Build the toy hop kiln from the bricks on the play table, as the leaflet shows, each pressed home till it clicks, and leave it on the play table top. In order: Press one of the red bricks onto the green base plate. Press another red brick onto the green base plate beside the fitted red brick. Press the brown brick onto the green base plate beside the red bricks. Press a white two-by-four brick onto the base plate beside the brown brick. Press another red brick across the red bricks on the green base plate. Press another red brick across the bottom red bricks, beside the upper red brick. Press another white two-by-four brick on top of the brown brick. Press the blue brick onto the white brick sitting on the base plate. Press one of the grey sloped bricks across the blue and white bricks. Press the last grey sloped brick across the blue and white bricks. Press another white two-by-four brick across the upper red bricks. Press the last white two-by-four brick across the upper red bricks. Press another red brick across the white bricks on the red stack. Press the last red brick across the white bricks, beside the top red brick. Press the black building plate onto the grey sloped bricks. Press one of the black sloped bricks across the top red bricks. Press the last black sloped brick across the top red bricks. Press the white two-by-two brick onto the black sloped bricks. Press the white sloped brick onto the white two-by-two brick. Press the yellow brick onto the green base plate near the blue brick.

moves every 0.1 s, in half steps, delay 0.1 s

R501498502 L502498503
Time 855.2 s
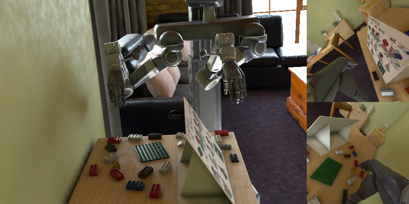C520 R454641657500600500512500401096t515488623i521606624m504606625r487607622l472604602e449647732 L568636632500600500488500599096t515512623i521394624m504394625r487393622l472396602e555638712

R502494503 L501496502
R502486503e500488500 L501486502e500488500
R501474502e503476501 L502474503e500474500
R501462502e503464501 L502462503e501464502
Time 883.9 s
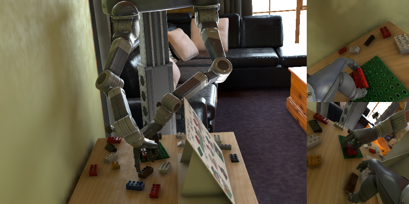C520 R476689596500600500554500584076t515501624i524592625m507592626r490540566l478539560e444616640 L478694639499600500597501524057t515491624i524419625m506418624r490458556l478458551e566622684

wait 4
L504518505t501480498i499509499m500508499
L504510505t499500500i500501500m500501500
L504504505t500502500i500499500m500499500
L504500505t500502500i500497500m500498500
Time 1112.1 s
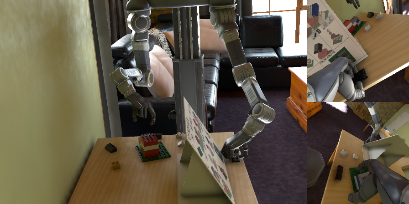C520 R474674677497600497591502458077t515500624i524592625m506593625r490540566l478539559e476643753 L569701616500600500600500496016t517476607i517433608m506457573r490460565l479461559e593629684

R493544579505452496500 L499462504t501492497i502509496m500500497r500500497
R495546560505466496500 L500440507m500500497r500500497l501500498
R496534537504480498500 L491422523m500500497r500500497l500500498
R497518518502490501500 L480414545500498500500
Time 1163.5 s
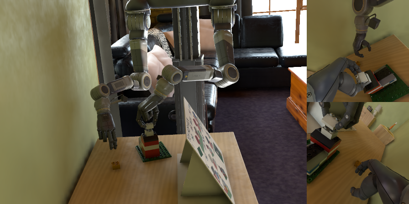C520 R440684640500600500523500403044t515517624i524576625m507577625r490540567l478539560e472641729 L482662635500600500597500525025t515475624i524434625m506435625r490457556l478458551e572627679

hold
hold
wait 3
L500504500498504499500
L497510500497508498500
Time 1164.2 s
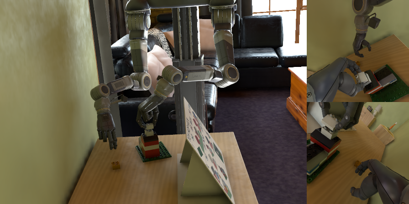C520 R440684640500600500523500403044t515517624i524576625m507577625r490540567l478539560e472641729 L482663635500600500597500525025t515475624i524434625m506435625r490457556l478458551e572628679

L497510500
L500506500
hold
L504500501
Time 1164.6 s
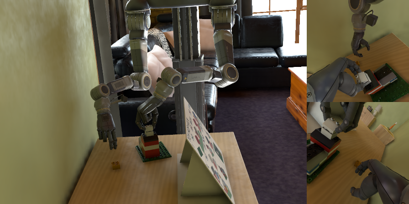C520 R440684640500600500523500403044t515517624i524576625m507577625r490540567l478539560e472641729 L481665635501600499598500522025t516475624i524434625m506435625r490457556l478458551e572627679

hold
L503500502
L502500504
hold
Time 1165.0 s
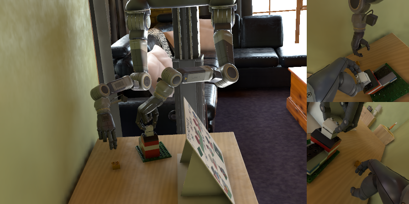C520 R440684640500600500523500403044t515517624i524576625m507577625r490540567l478539560e472641729 L481665635500600499598500522025t516475624i524434625m506435625r490457556l478458551e572627679

L500504503
L500510503
L500514503
L500520503
L500524503
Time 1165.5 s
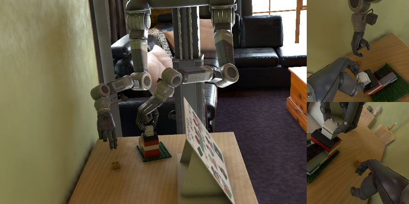C520 R440684640500600500523500403044t515517624i524576625m507577625r490540567l478539560e472641729 L481665635500600498598500522025t515475624i524435625m506435625r490457556l478458551e572627679

L503524502
L503524502
hold
hold
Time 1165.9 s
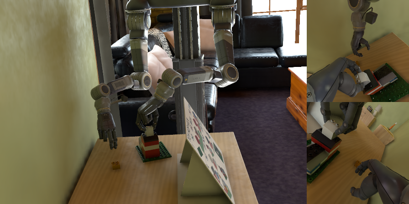C520 R440684640500600500523500403044t515517624i524576625m507577625r490540567l478539560e472640729 L481666635500600498598501522025t515476624i524435625m506436624r490457556l478458551e572627679

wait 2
L503516502t501482496i499508498m500509497
L503508502t501500500i500501500m500501500
L503504502t500502500i500499500m500499500
L503500502t500502500i500497500m500497500
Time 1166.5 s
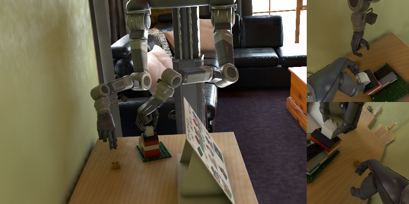C520 R440684640500600500523500403044t515517624i524576625m507577625r490540567l478539560e472641729 L481666635500600499598500522028t516478624i524435625m506435625r490457556l478458551e571627679

R504498498499500502500 L502496504t500503500i500496500m500497500
R505500489 L502492504t500506500i500492500m500491500r500501502l500501501
R509504467499500504500 L503488502t499504500i500492500m500491500r500503503l501503503
R513508443499500509500 L505480503r500501505l501502505
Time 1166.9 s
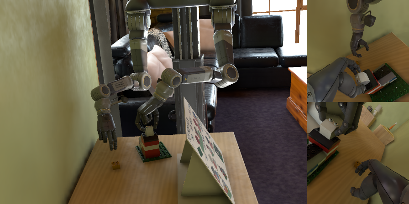C520 R440685638499600499523500403044t515517624i524576625m507576625r490540567l478539560e472640728 L481665635501600499598500522040t516483624i524428625m506428625r490458557l478459551e572628679

R517512424496500512500 L517462510499498502500r500501504
R520514416496500512500 L535444520500496500500l500500502
R519510428498500510500e500474444 L559440537500492500500t500499500r500500502l500500502e539514518
R514506446497500508500e502478455 L579446551500490500500r500500502
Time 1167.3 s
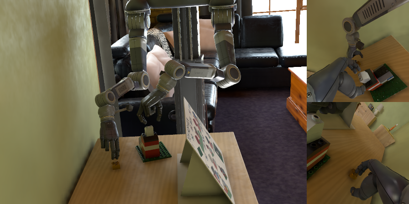C520 R443688623492600498524500403044t515517624i524576625m507577625r490540567l478539560e470637718 L485658637500600498597500523045t515484624i524424625m506424625r490459561l478461556e574628680

R508504471497500505500e500486476 L592464560503488500500
R504502491 L600484563503488500500r500500502l501500502
L600496563501488498500r500500502
L600500563501488498500l500500502
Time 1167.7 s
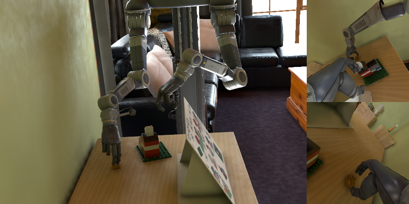C520 R445689615488599497523500403044t515517624i524576625m507577625r490540567l478539560e471633712 L507650651499600498594501533044t515483624i524424625m506424625r490459564l479461558e585636694

L600502563501488498500r500500502l500500501
L600502563501486498500r500501501
L598500562501486498500
L595500562504488498500
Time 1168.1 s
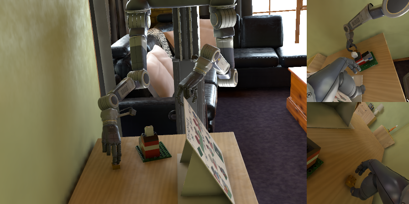C520 R445689615488599497523500403044t515517624i524576625m507577625r490540567l478539560e471633712 L529649664499600499590501543044t515483624i524424625m506424625r490460566l479461560e582643725

L582502553504490498500
L566504542501494498500
L542504527501496498500
L521502515
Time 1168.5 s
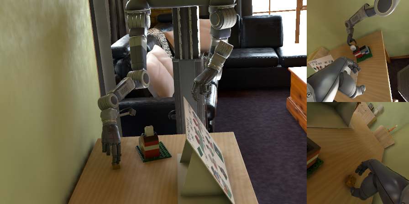C520 R444689615489599497523500403044t515517624i524576625m507577625r490540567l478539560e471633712 L545650674499600500587501549044t515483624i524424625m506424625r490460566l479461560e567639748

hold
hold
hold
hold
R502504501
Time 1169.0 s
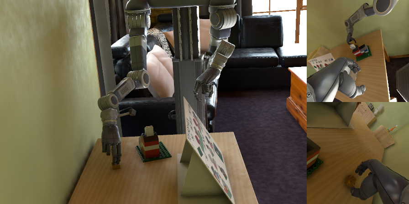C520 R444689615488599497523500403044t515517624i524576625m507577625r490540567l478539560e471633712 L547650675500600500587500550044t515483624i524424625m506424625r490460566l479461560e565638749

R502510501500498500500
R502518501
R502526504t500504500i500496500m500496500
R502522504t500505500i500495500m500495500
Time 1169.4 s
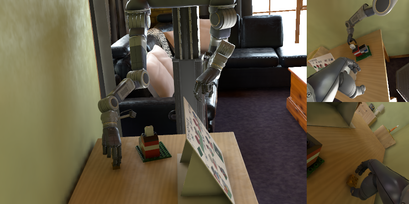C520 R445693615489599497524500403044t515517624i524576625m507576625r490540567l478539560e470633712 L547650675500600500587500550044t515483624i524424625m506424625r490460566l479461560e565638749

R500514503i500495500m500495500
Rt500504500i500495500m500495500
Rt500503500i500495500m500495500
Rt500504500i500495500m500495500
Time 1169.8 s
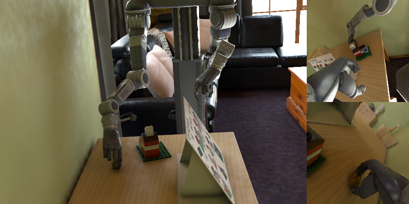C520 R445695615489599497524500403032t515523624i524569625m507569625r490540567l478539560e470633712 L547650675500600500587500550044t515483624i524424625m506424625r490460566l479461560e565638749

Rt500499500i500495500m500495500
Rt500506499i500498499m500497499r500500499l500500499
Rt501520495i499493498m499493497r500500497l501500497
Rt503532489i498488496m499488494
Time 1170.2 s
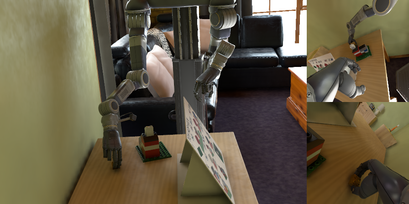C520 R445695615488599497524500403028t515523624i524566625m507566625r490540566l478539559e470633712 L547650675500600500587500550044t515483624i524424625m506424625r490460566l479461560e565638749

Rt503533487i498485495m499485493r500500497l501501497
R500492503t503533488i498483495m499483493r500500497
R503482507t503532488r500500497l500500498
R507462522r500500497l500500498
